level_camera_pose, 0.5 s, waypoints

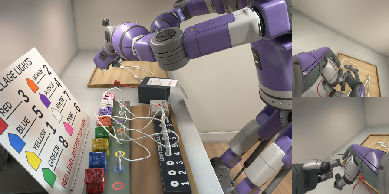R -164 342 1134, -67 58 -47, -57 0 82, 35, tips 15 12 111, 15 82 112, 6 44 74, -10 40 66. L -165 329 1139, 16 45 88, 78 -61 17, 1, tips 18 -34 107, 19 -56 108, 7 -45 63, -10 -42 56. Base. Camera 465, -1 40 92, 100 1 0
R459585533433558453443500582035t500500500i500500500m500500500r500500500 L459582535516545588578439517001t500500500i500500500m500500500r500500500 B500500500

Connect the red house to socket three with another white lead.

R466581541433561458447501585035i500500499 L455582532516546587578440517000t502479486i505520485
